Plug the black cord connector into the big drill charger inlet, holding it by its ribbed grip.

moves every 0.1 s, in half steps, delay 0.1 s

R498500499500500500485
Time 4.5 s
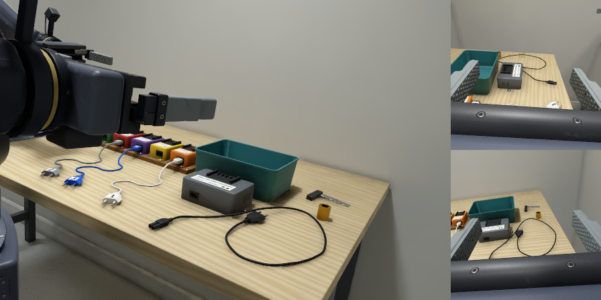C516 R487519349558507581581502441110e412460340 L423521475587507451451503413110e333467458

R498502506498494499500
R497506516492486498470 L499498497
R494514532485472495500 L499498497
R491524549479456493460
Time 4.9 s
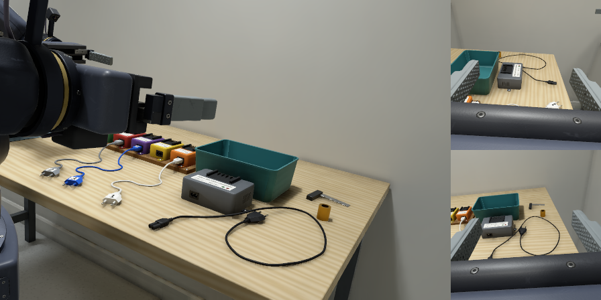C516 R487520351552510585585498448102e413460339 L423521475587507451451503413110e333467458

R489530562475446492470
R489532568474440490469
R488534565474438488500
R487532561476438488483
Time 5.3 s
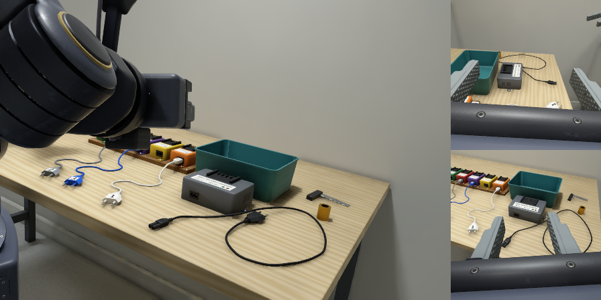C516 R484527365514525596598486489049e422461336 L423521475587507451451503413110e333467458

R488532559479438487500
R490534560480436485500
R490536558480438483500
R491536556483438482500
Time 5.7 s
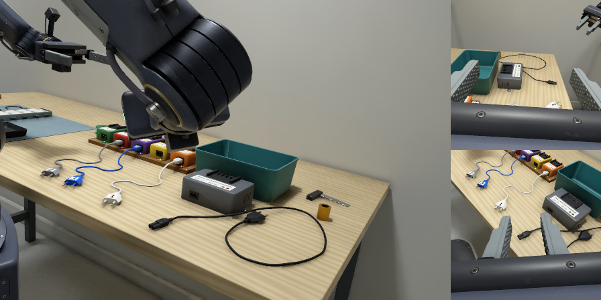C516 R482536380468543584587477545034e439463336 L423521475587507451451503413110e333467458

R492536552483438480500
R494538553483438480500
R494540553485438481500
R495540549485440481500
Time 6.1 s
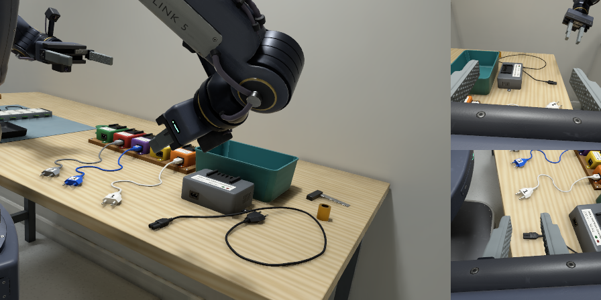C516 R481543391444557560557475578034e449465340 L423521475587507451451503413110e333467458

R498542547486438479500
R498544547488438479500
R498548546490438480500
R499548542490436480500
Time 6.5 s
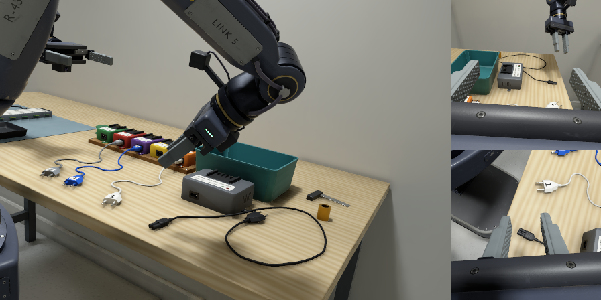C516 R481553402433571523510479597034e462469352 L423521475587507451451503413110e333467458

R501550538487436481500
R502552534488438486500
R500554525487436488500
R499556516487436489500
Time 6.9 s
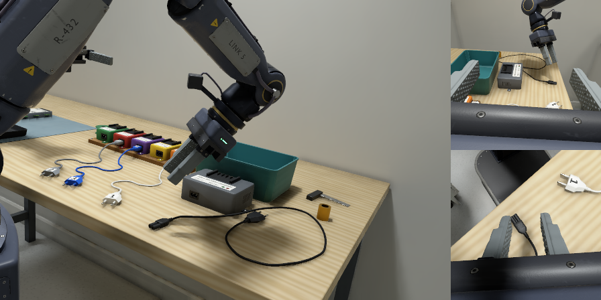C516 R482565410441579484461489591034e470476368 L423521475587507451451503413110e333467458

R498548506487444494500
R498542499488454498500
R497530495492466500500
R498518493494480500500
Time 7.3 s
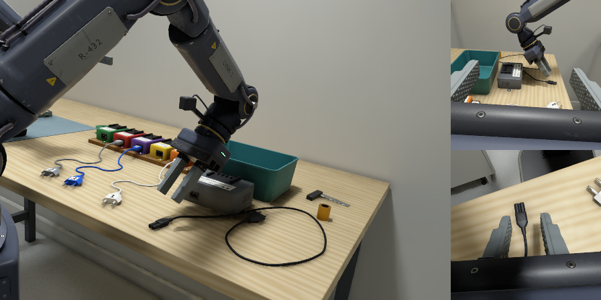C516 R481575411456578455428499569034e473483382 L423521475587507451451503413110e333467458

R497508495496490501500
R499504496
hold
hold
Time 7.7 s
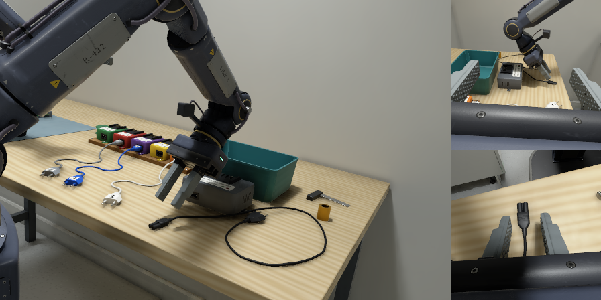C516 R481577411459576450423500564034e474485386 L423521475587507451451503413110e333467458

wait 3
R499498497
hold
hold
R499500497500500500493
R496512492
R496526486
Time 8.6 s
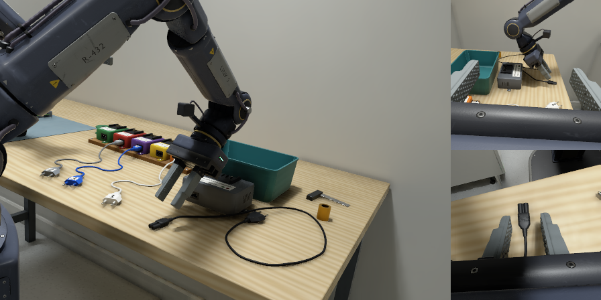C516 R481577410458576450423500564034e474485385 L423521475587507451451503413110e333467458

R496532486
R495528490
R494520494
R495512494
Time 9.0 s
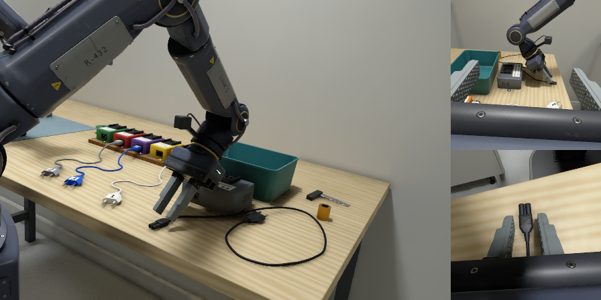C516 R480583408458576450423500564027e475486386 L423521475587507451451503413110e333467458

R497506497
hold
hold
R501498498501500498473
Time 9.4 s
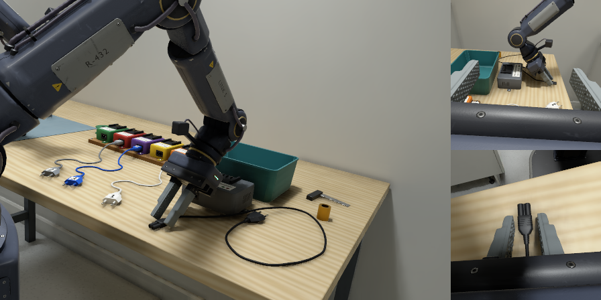C516 R480585407458576450423500564027e476487387 L423521475587507451451503413110e333467458

hold
hold
R498500499
hold
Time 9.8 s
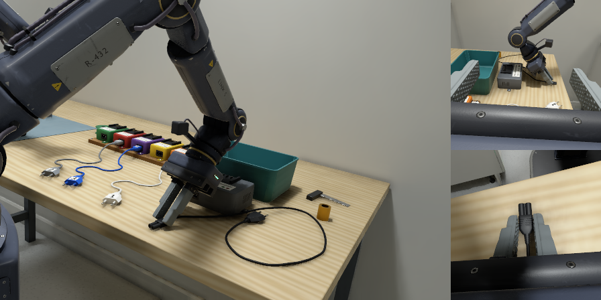C516 R480585407459577451423501564017e475487386 L423521475587507451451503413110e333467458

hold
R499496497
R499486497
R498474499
R498466499
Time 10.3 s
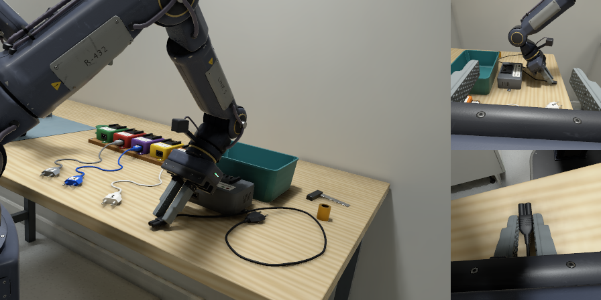C516 R480583407459577451423501564017e475486386 L423521475587507451451503413110e333467458

R498464499
R501476498
R499492497499500502500
hold
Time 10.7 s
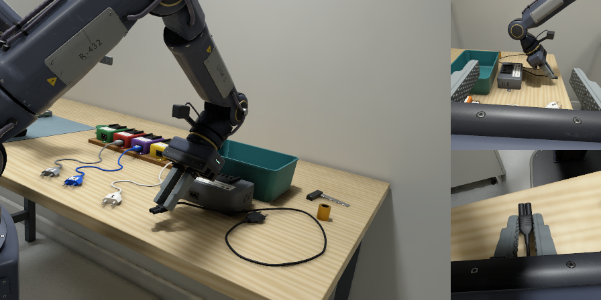C516 R480578407459577451423500564017e473483384 L423521475587507451451503413110e333467458

hold
R500498500504508495500
R501498504508518488500
R502496507513534479500
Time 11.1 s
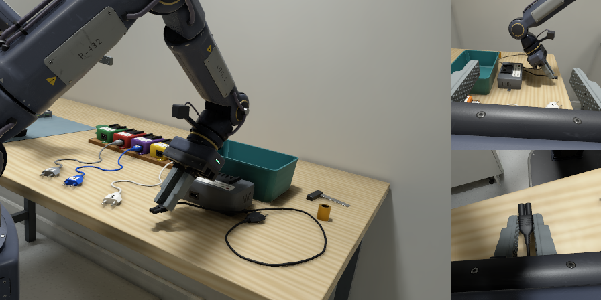C516 R480578408458578454426501568017e473483383 L423521475587507451451503413110e333467458

R503494511517550472500
R502492513520560471500
R502494515519562474500
R503496516517566478500
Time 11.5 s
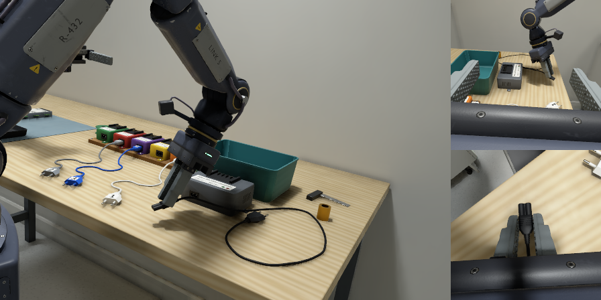C516 R480577410463591479458503591017e468475374 L423521475587507451451503413110e333467458

R505496516517568480500
R505496516516570484500
R503498518516570488500
R503500518517570493500
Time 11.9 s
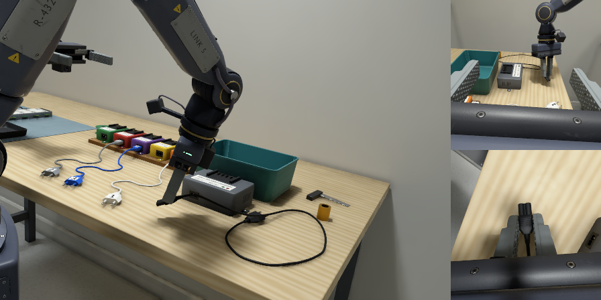C516 R482576414472596508509494599017e461469364 L423521475587507451451503413110e333467458

R503500518516568495500
R505500516516566497500
R505502516515568498500
R505502516516566503500
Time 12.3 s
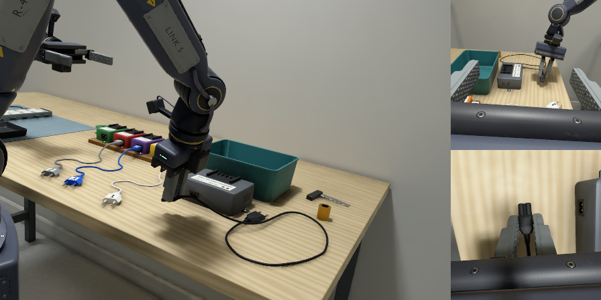C516 R483577419486594531557482580017e457466357 L423521475587507451451503413110e333467458

R503502516517564505500
R505504516517564507500
R505504516517562507500
R505504516518562510500
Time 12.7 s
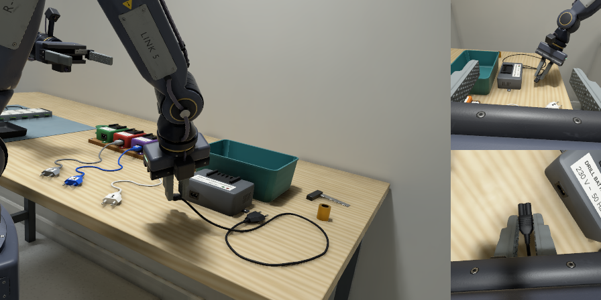C516 R484578423501589545589478540017e454465355 L423521475587507451451503413110e333467458

R506506514520560510500
R506506514519558512500
R507506513519556512500
R507508513519556512500e548526473
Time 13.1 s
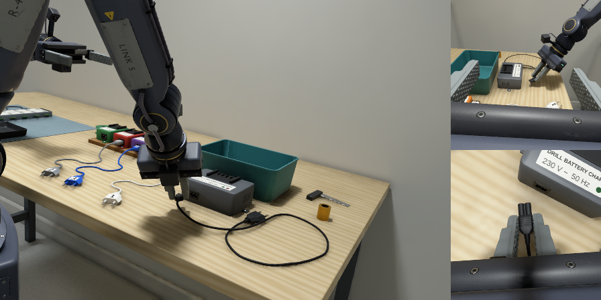C516 R486579426517583553599484493017e456466354 L423521475587507451451503413110e333467458

R507506511519552512500e549530478
R505504512520544510500e544526487
R503502511517534507500e535522494
R500502506511522506500
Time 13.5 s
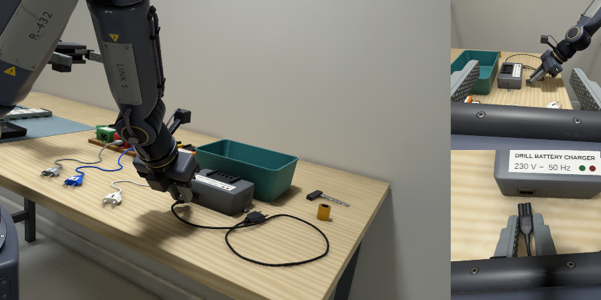C516 R487581429530577556590496456017e466472350 L423521475587507451451503413110e333467458

R501500503507512504500
hold
R498500499500502500500
hold
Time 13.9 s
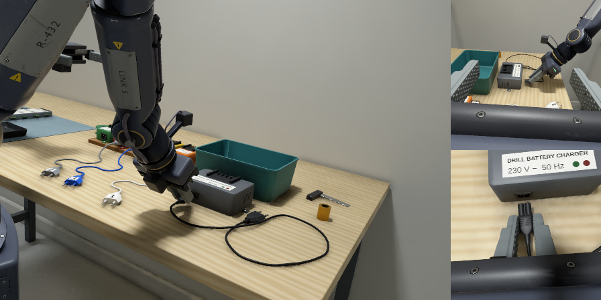C516 R488581429533576556586501449017e469474349 L423521475587507451451503413110e333467458

hold
R503498503500502500500
R504500508
R504500508498502499500
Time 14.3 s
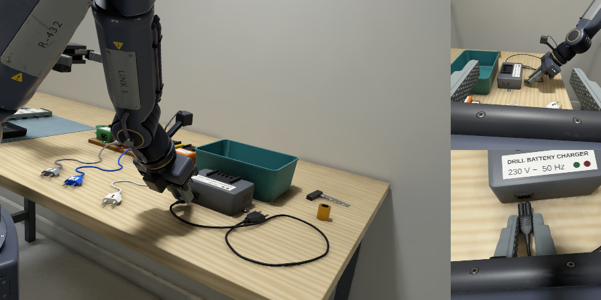C516 R488582430534576556585500448017e469474350 L423521475587507451451503413110e333467458

R503498505
R503498505
R503498505
R504498508
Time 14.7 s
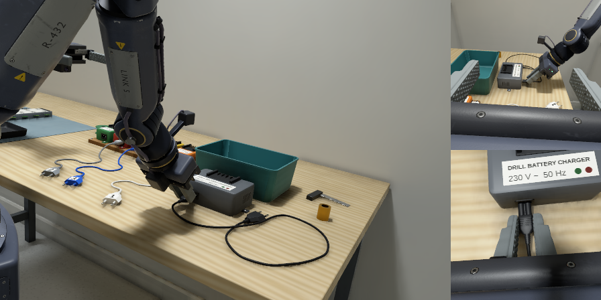C516 R489582432534576555585500447017e470474352 L423521475587507451451503413110e333467458

R505498510
R507500513
R507498513
hold
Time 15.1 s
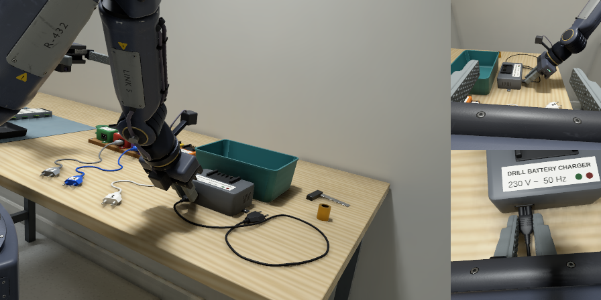C516 R490582433534577554585500447017e470475354 L423521475587507451451503413110e333467458

R504498508
hold
hold
hold
R499498502
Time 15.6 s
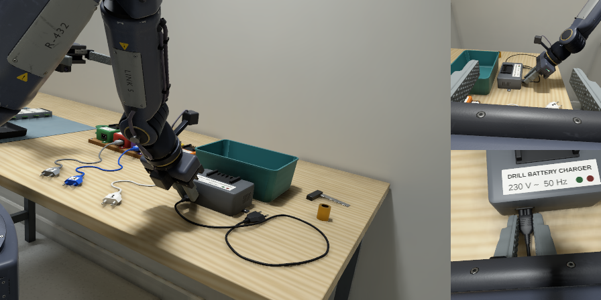C516 R490582434534577554585500447017e470475354 L423521475587507451451503413110e333467458

R498498499503500499510
R498498499503500499505
hold
hold
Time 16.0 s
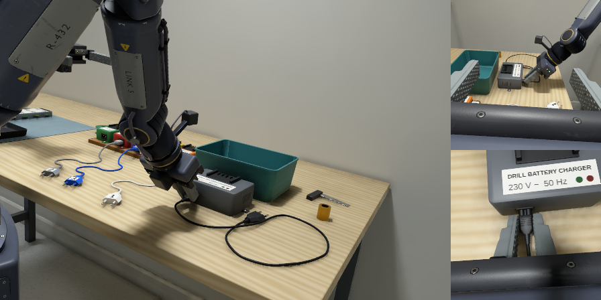C516 R490582434534576555585500447027e471475354 L423521475587507451451503413110e333467458

R499500497
R497508497500498500500
R497514495500496500500
R499510496
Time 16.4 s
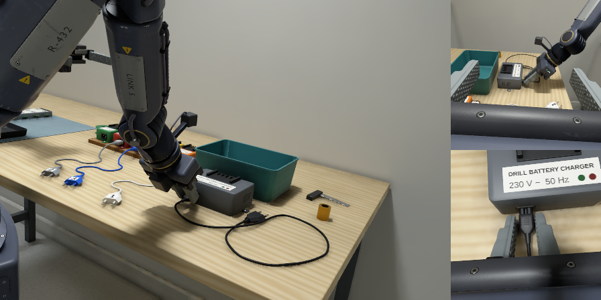C516 R490583434534576555585500448022e471476354 L423521475587507451451503413110e333467458

R499504497500498500500
hold
hold
R498500499500500500478
hold
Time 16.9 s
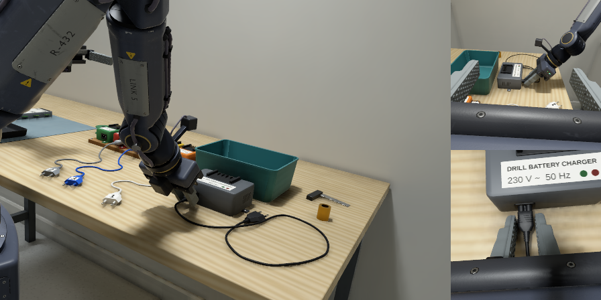C516 R490584433533576556586500449022e473477353 L423521475587507451451503413110e333467458

hold
R499498497
hold
hold
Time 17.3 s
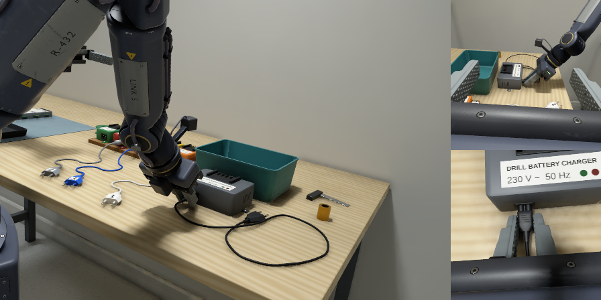C516 R490584433533576555586500449017e473477354 L423521475587507451451503413110e333467458

R498498499
R501498504
R505498510
R508498515
R510498520
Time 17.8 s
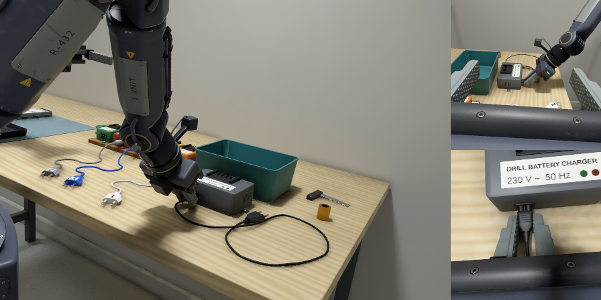C516 R490584434533577555586500449017e473477354 L423521474587507451451503413110e333467458

R514498523
R514498528
R515498526
R510498520
